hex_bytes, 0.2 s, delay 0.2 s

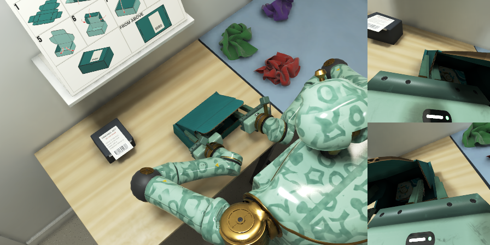R 162 1143 633, -60 45 67, 77 10 62, 29. L -14 1146 540, -62 35 70, 74 -3 67, 2. Base. Camera 1253, -3 89 45, 100 3 0

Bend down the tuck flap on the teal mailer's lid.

7D48287888C9560A07B65800800800800800800FFF800800800
